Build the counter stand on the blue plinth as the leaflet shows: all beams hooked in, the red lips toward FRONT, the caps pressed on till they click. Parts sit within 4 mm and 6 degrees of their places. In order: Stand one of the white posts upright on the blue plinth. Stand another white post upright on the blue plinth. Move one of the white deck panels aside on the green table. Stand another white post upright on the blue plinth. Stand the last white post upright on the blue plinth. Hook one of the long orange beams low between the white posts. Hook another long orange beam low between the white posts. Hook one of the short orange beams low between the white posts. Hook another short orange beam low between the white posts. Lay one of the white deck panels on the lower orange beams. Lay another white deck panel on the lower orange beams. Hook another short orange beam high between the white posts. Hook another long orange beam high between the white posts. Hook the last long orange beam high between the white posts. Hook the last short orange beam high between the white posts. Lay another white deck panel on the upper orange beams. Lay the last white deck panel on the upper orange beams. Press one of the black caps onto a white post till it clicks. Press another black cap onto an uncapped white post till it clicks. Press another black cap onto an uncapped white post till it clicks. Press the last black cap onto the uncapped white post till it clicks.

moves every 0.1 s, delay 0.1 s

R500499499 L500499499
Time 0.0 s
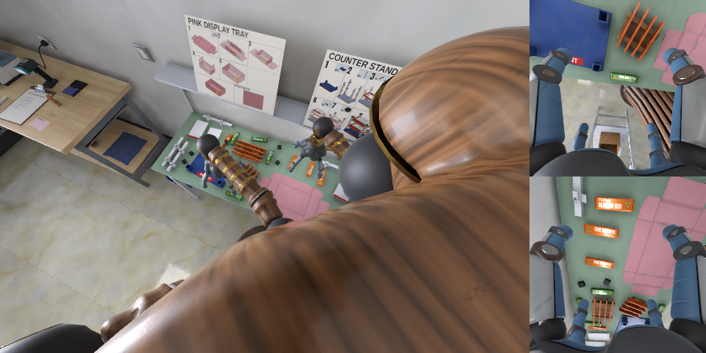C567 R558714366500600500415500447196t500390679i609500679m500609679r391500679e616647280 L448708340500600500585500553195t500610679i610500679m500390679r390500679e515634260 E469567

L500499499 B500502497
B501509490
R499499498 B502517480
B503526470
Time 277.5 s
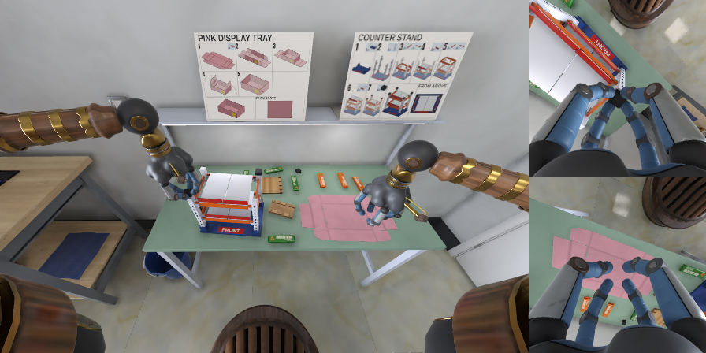C545 R600643342500600500409500541032t500474679i526500679m500526679r474500679e672567267 L432620350508600501494502400022t500520678i521501679m500479679r479500678e342540287 E500546

R499499499
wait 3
L500502499501500500500
L500504499
L500506499
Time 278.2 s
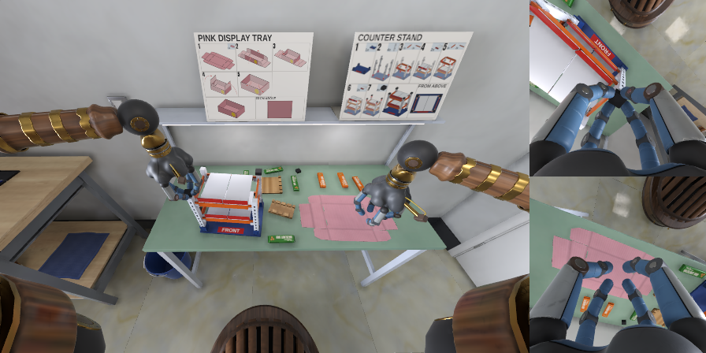C545 R600643342500600500409500541032t500474679i526500679m500526679r474500679e672567267 L432621350508600502494502400022t500520678i521501679m500479679r479500678e342541287 E500546

L500506498
L499506498
L499505499
L499505499
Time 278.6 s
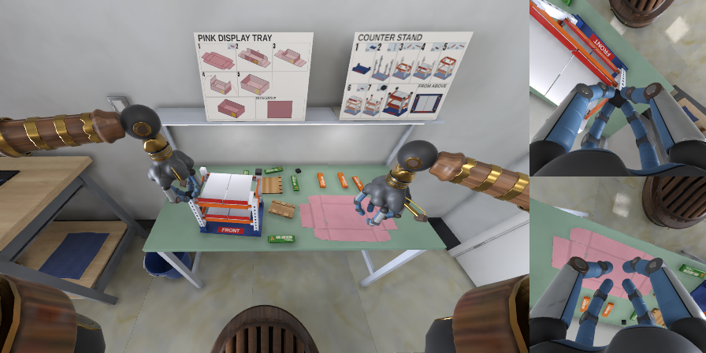C545 R600643342500600500409500541032t500474679i526500679m500526679r474500679e672567267 L432623350508600502494503400022t500520678i521500679m500479679r479500678e342542287 E500546

L500507499
hold
L499506499
hold
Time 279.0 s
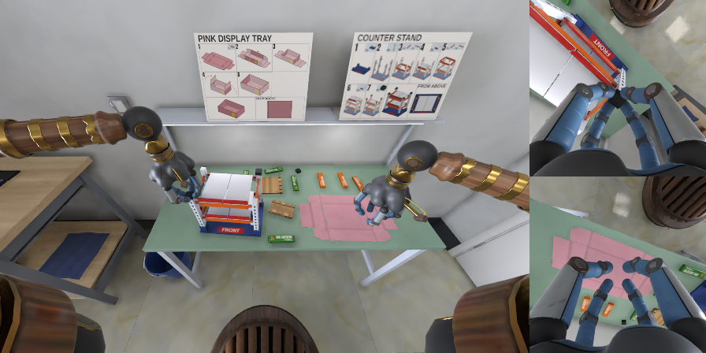C545 R600643343500600500409500541032t500474679i526500679m500526679r474500679e671567267 L432624350508600502494503400021t500520678i521501679m501479679r480500677e341543288 E500546

hold
L499493498i483498491m496518490
L500484498e501490498
L500485499e501490499
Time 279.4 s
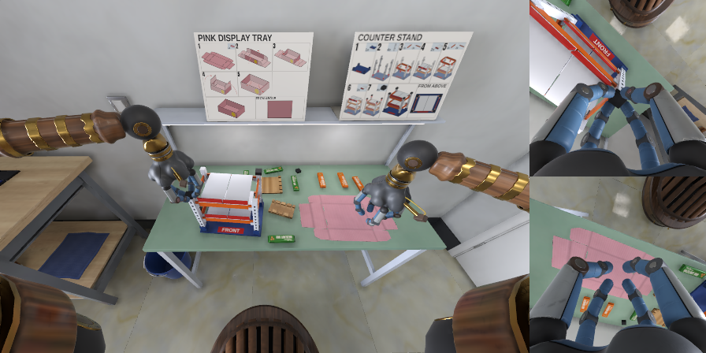C545 R600643342500600500409500541032t500474679i526500679m500526679r474500679e672567267 L432621349508600502494502400022t500520678i521500679m500479679r479500678e342541287 E500546

Le501496501
hold
hold
L499502499
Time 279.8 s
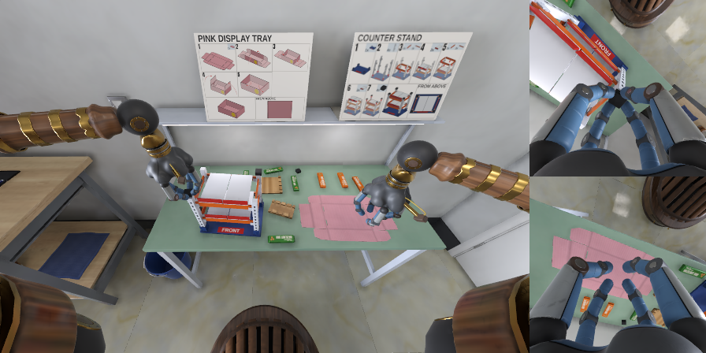C545 R600643342500600500409500541032t500474679i526500679m500526679r474500679e672567267 L432620350508600502494503400022t500520678i521500679m500479679r479501678e342540287 E500546

L499505499
L499506499
L499506499
L500506499
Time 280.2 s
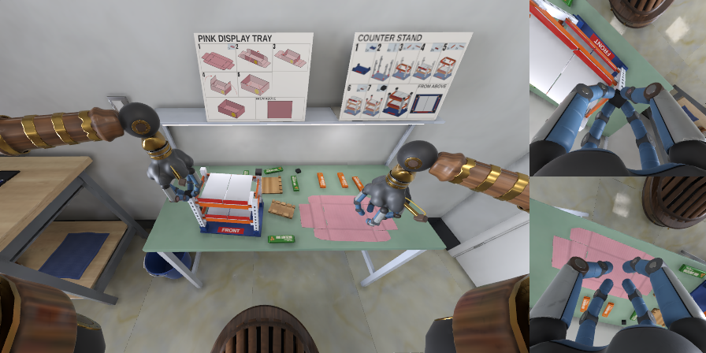C545 R600643342500600500409500541032t500474679i526500679m500526679r474500679e672567267 L432623350508600502494502400022t500520678i521500679m500479679r479501678e342542287 E500546

L500505499
L499505498
L499505498
L499505499i484500492m499518490
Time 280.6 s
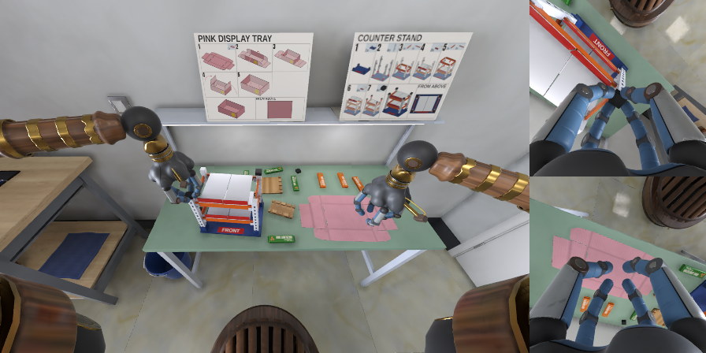C545 R600643343500600500409500541032t500474679i526500679m500526679r474500679e671567267 L431624350508600502494503400022t500520678i521500678m500479678r479500678e341543288 E500546

hold
hold
hold
L500494498
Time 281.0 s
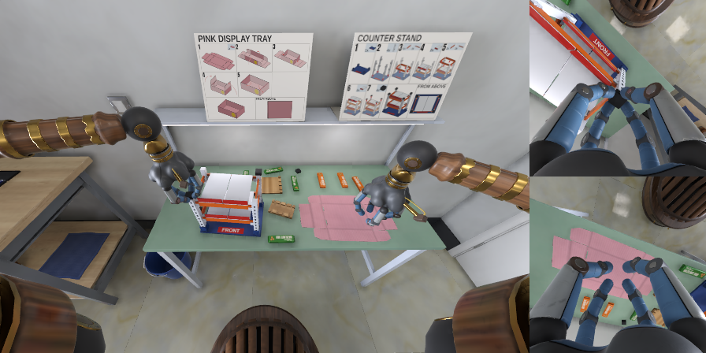C545 R600643343500600500409500541032t500474679i526500679m500526679r474500679e671567267 L431624350508600502494503400021t500520678i521501679m501479678r480500677e341543288 E500546

L500485498
L500486499
hold
hold
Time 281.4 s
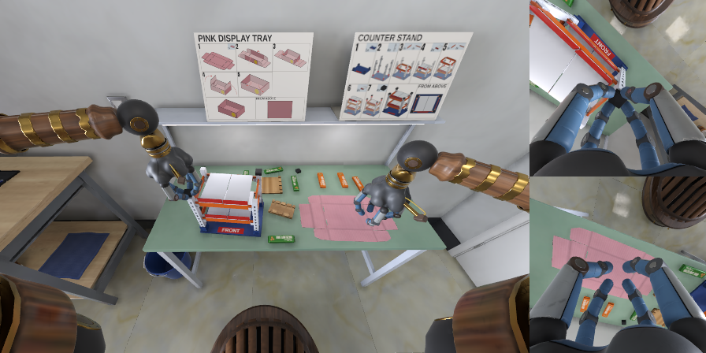C545 R600643342500600500409500541032t500474679i526500679m500526679r474500679e672567267 L432620350508600502494503400022t500521678i521501679m500479678r479501678e342541287 E500546

hold
L499502499
L499505499e500502502
L499506499e501502503
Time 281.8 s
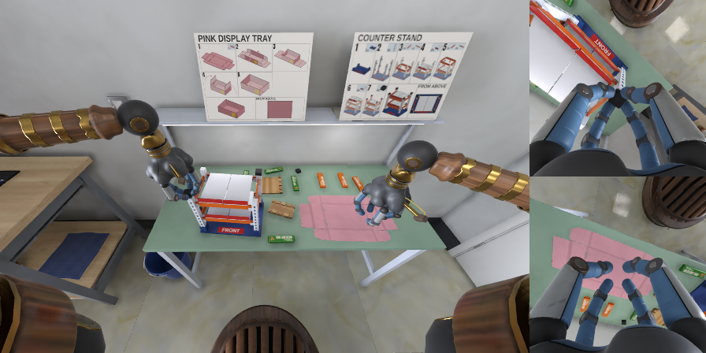C545 R600643342500600500409500541032t500474679i526500679m500526679r474500679e672567267 L432621350508600502494502400022t500521678i521501679m500479678r479501678e342541287 E500546

L499506499e501503503
L499506499e501504503
L499506499e501503503
L500505499
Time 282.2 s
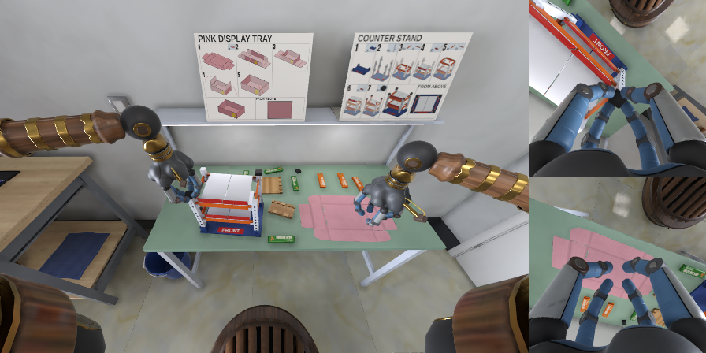C545 R600643342500600500409500541032t500474679i526500679m500526679r474500679e672567267 L431624350508600502494502400022t500521678i521501679m500479678r479501678e341543287 E500546

L500505499t499488494i484499491m497517491
hold
hold
L499494499
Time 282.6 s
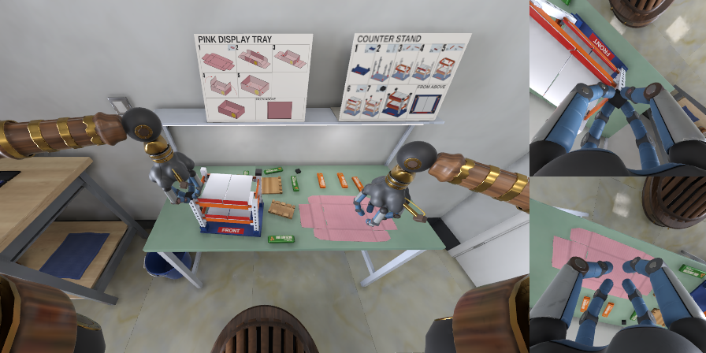C545 R600644343500600500409500541032t500474679i526500679m500526679r474500679e671568267 L431625350508600502494503400021t500520678i521501678m501479678r479500677e341543288 E500546

L499485499
L500487499
L500494498
hold
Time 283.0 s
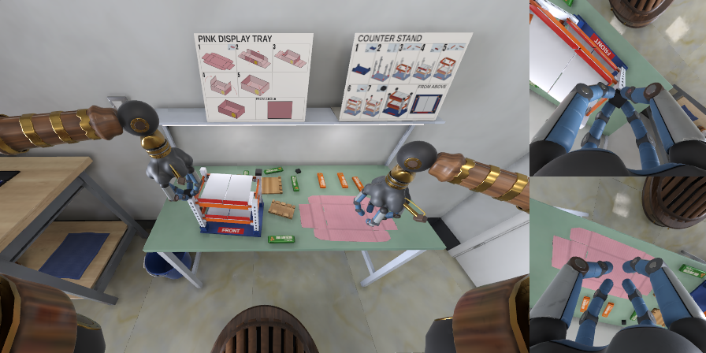C545 R600643342500600500409500541032t500474679i526500679m500526679r474500679e672567267 L431620350508600502494503400022t500521678i521501678m500479678r479501678e342541287 E500546

hold
L500502500
L500504500499500499500
L499505499
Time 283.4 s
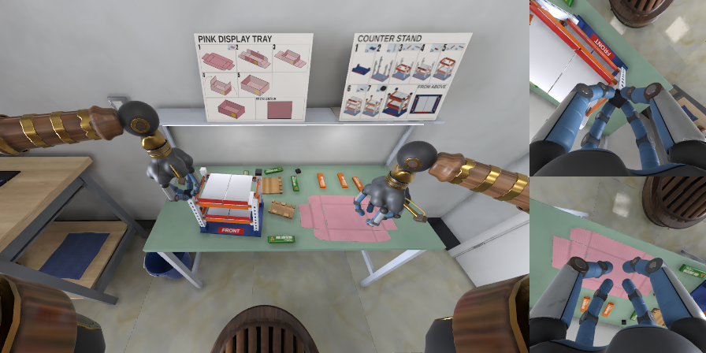C545 R600644342500600500409500541032t500474679i526500679m500526679r474500679e672567267 L432621350509600501494502400022t500521678i521501678m500479678r479501678e341542287 E500546

L499505499500500500500
L500506499
L500506499
L499506499
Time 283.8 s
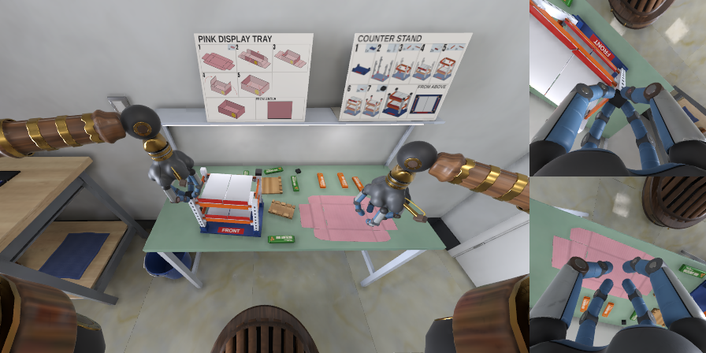C545 R600644342500600500409500541032t500474679i526500679m500526679r474500679e672567267 L432624350509600501494502400022t500521678i521501678m500479678r479501678e341544288 E500546

L499505499e501500502
hold
hold
L500504499
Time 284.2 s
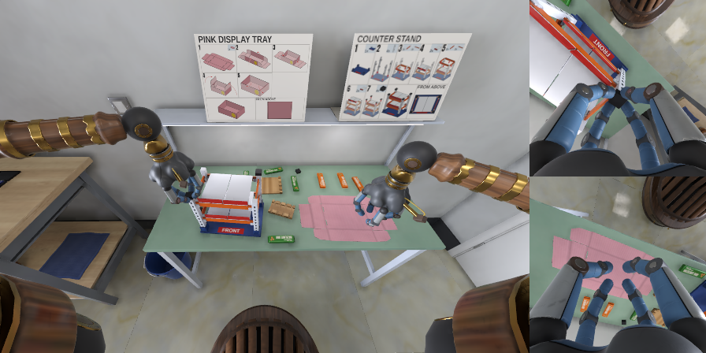C545 R600644343500600500409500541032t500474679i526500679m500526679r474500679e671568267 L431625350509600501494502400022t500521678i520501678m500479678r479501678e341543288 E500546

hold
L499502499
L499493499
L499485499
L499487498
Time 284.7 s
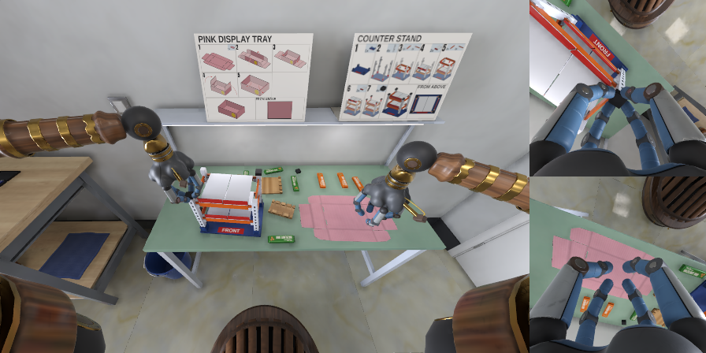C545 R600644343500600500409500541032t500474679i526500679m500526679r474500679e672567267 L432623350509600501494502400022t500521678i520501678m500479678r479501678e342542287 E500546

L500494498t499488493i485500492m499517491
hold
hold
hold
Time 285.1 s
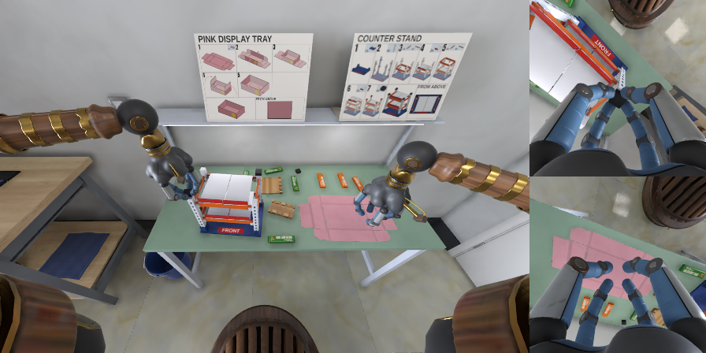C545 R600643342500600500409500541032t500474679i526500679m500526679r474500679e672567267 L431620350509600501494502400022t500521678i521501678m500479678r479501678e342541287 E500546

hold
L500502498
L500505498t499488494i486500493r516500492
L500506499501500500500t499488493r516500491
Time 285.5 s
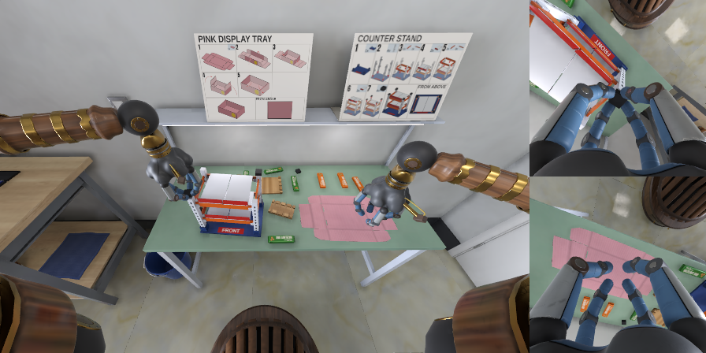C545 R600644342500600500409500541032t500474679i526500679m500526679r474500679e672567267 L432621350509600501494502400022t500521678i521501678m500479678r479501678e341542287 E500546

L500506499t499488493
L499506499t499488493
L499506499t499488494
L500505499t499488494
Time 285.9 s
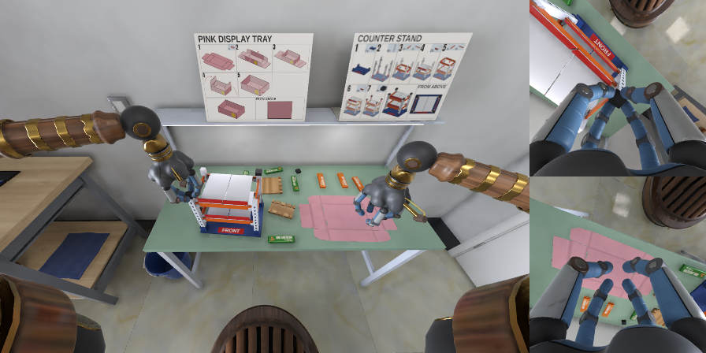C545 R600644342500600500409500541032t500474679i526500679m500526679r474500679e672567267 L431624350509600502494502400022t500521678i521501678m500479678r479501678e341544287 E500546

L500505498t499488494
hold
Lt499488494
Lt499488493i485498492r516502492
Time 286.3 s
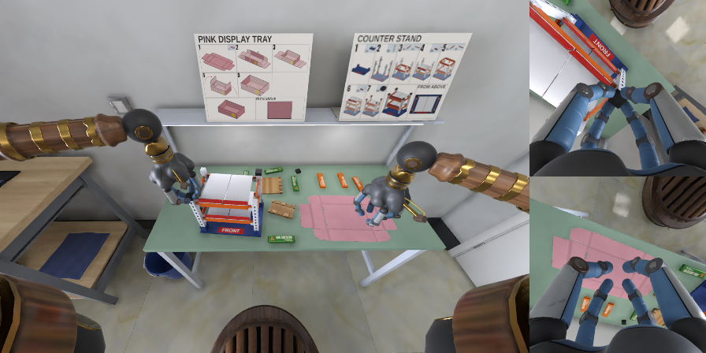C545 R600644343500600500409500541032t500474679i526500679m500526679r474500679e672567267 L432626350509600502494502400022t500520678i521501679m501479678r480500677e341544288 E500546

L500500499
L500501499
L500503499e503497503
L499506499e502501503
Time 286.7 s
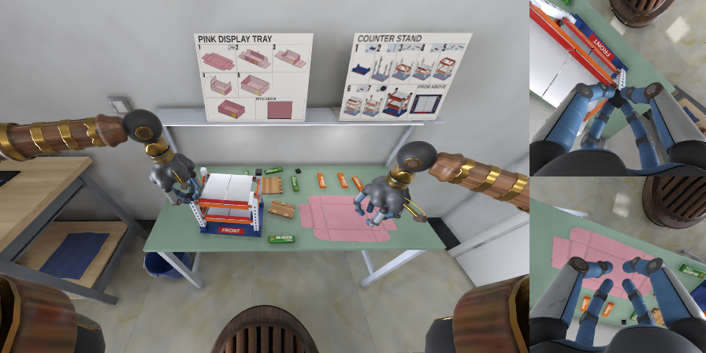C545 R600643343500600500409500541032t500474679i526500679m500526679r474500679e672567267 L432626350509600502494502400022t500520678i521501679m501479678r480500678e341544288 E500546

L499507499e501505503
L499509499
L500509499
Lt500489495i483499491m499517491r515500492
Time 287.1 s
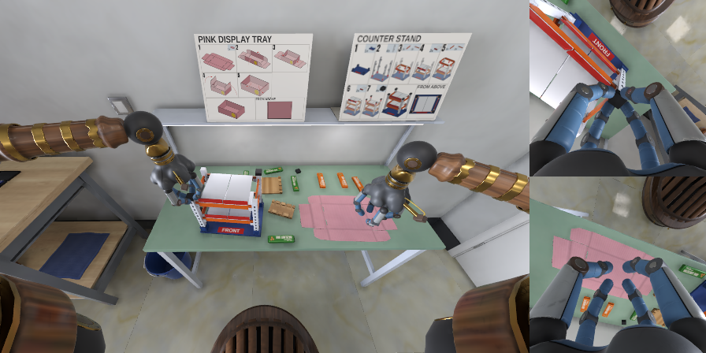C545 R600644343500600500409500541032t500474679i526500679m500526679r474500679e671568268 L431627350509600502494503400021t500520678i521501678m501479678r480500677e341544288 E500546

hold
L499508499
hold
L499504499
L500500499
L500497499
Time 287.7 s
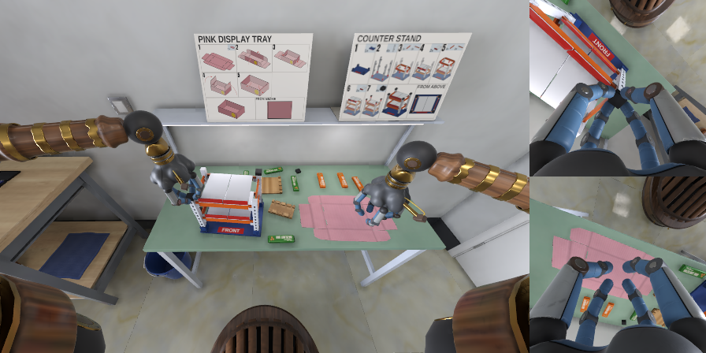C545 R600643343500600500409500541032t500474679i526500679m500526679r474500679e671567267 L432626350509600502494502400022t500520678i521501678m502479678r480500677e341544288 E500546

L500494498
L499494498
hold
L500497499
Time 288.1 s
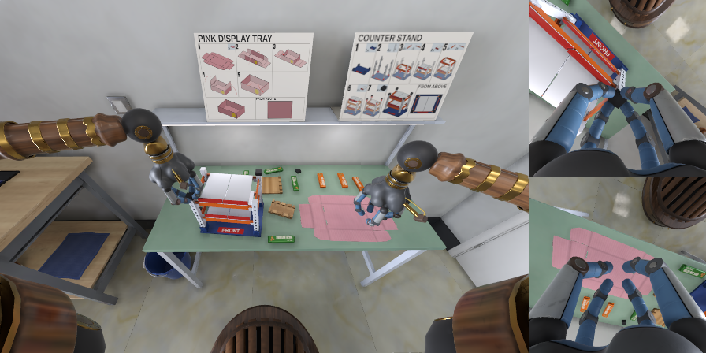C545 R600643342500600500409500541032t500474679i526500679m500526679r474500679e672567267 L431625350509600502494502400022t500520678i521501678m501479678r480500677e341544287 E500546

hold
hold
hold
L500500499
L500502498t500491495i487499493m499513493r512500494
